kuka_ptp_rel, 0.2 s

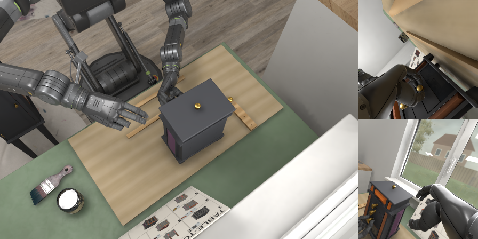R joints 97 58 -85 94 94 -26 16, 619 -190 1088, 35 50 -79, 79 29 53, 60, tips 15 9 125, 24 84 125, 7 84 126, -10 40 66, -22 39 59. L joints 31 13 -41 96 9 -24 -81, 606 -14 896, 100 0 1, -1 98 17, 19, tips 15 -30 124, 24 -64 125, 6 -64 125, -10 -41 66, -22 -39 59. Torso joints 256. Base. Camera 1002 -327 1887, -34 26 -90, 59 80 1

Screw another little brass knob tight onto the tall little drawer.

R: GRIP(60.3)
L: GRIP(10.5)
L: SET_thumb({thumb_x -0.2, thumb_y -4.9, thumb_z 0.0})
L: SET_index({index_x 0.0, index_y 5.1, index_z 0.0})
L: SET_middle({middle_x 0.0, middle_y 5.1, middle_z 0.0})
